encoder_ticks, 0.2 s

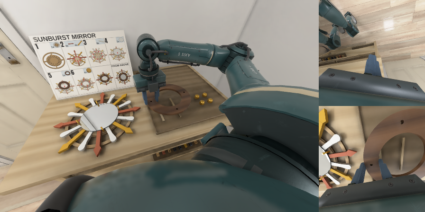R joints 89 58 -79 120 -85 99 78, 385 -227 876, 0 0 -100, -26 -97 0, 38. L joints 137 74 -123 129 -72 92 7, 327 296 914, -1 -1 -100, 71 71 -2, 0. Torso joints 259. Base. Head -37 46. Camera 94 -49 1188, 56 -42 -72, -61 -80 0
3059,2704,1153,3416,1076,3178,2935,38,3612,2886,647,3512,1233,3098,2125,0,259,0,0,2048,1624,2569

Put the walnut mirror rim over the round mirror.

3069,2583,1132,3355,1065,3169,2977,0,3609,2888,645,3514,1229,3094,2125,0,261,0,0,2048,1625,2569
